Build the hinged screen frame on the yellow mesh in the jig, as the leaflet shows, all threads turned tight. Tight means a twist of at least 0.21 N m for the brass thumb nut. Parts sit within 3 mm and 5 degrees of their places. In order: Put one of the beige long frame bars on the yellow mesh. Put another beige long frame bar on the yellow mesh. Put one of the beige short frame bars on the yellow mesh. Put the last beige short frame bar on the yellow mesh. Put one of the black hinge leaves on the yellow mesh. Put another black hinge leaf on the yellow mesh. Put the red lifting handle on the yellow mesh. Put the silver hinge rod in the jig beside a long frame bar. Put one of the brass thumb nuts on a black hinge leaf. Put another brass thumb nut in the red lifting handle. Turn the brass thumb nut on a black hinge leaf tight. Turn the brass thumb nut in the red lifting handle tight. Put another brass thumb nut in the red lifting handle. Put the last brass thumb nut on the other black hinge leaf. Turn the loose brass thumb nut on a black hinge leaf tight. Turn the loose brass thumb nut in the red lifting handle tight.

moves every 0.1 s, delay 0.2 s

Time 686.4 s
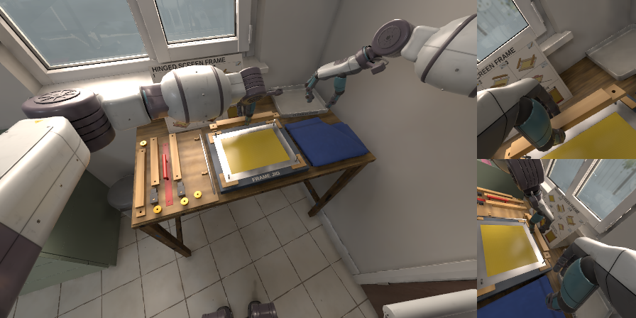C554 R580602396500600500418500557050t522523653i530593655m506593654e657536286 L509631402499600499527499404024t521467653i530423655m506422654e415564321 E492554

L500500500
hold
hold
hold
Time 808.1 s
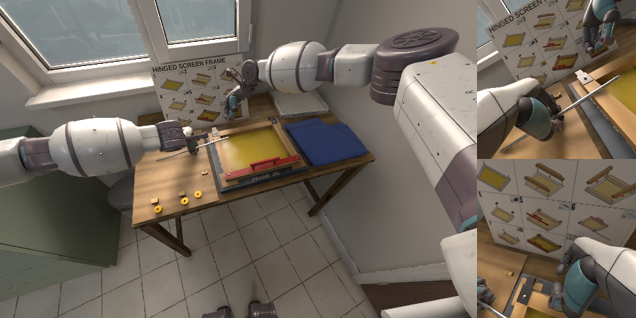C554 R488639410469579447474547584008t524538633i526578636m509554592e587544339 L452651372509600502530499404000t523449652i534430655m509434653e361565284 E492554

hold
Li500499500m500498501
Lt500501500
hold
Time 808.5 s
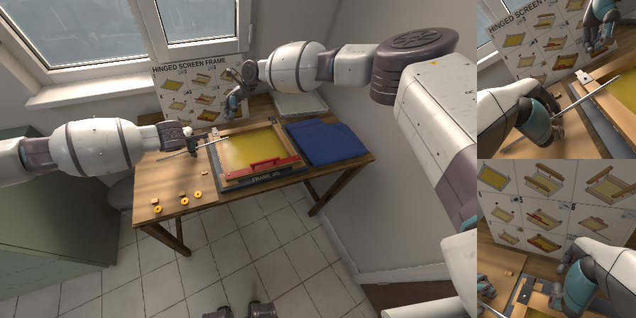C554 R488639410469579447474547584008t524538633i526578636m509554592e587544339 L452651372509600502530499404019t521461653i534422655m509423654e361565284 E492554

hold
L500501500
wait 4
L499498500501501499500
L498495501501501497500m501500500
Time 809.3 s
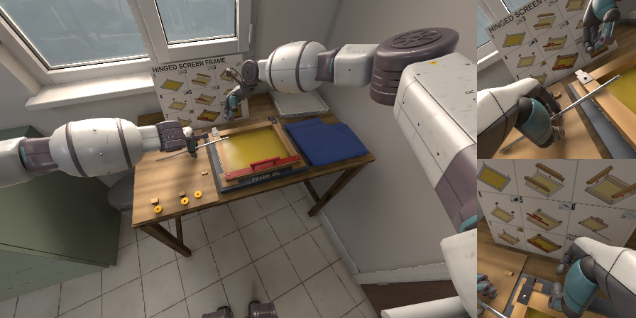C554 R488639410469579447474547584008t524538633i526578636m509554592e587544339 L452651372509600502530499404019t521462653i534422655m509422655e361565284 E492554

L496494502501501496500
L496494502501501497500e493494494
L497494502501501497500
L498494502501501497500
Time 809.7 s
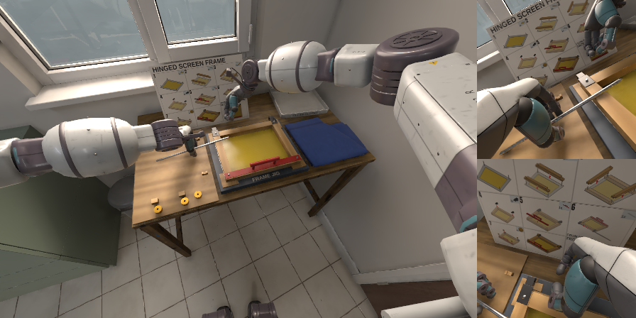C554 R488639410469579447474547584008t524538633i526578636m509554592e587544339 L451649372513599503528500404019t521462653i534422655m509422655e358564282 E492554

L499496501
L499498500501500499500
hold
hold
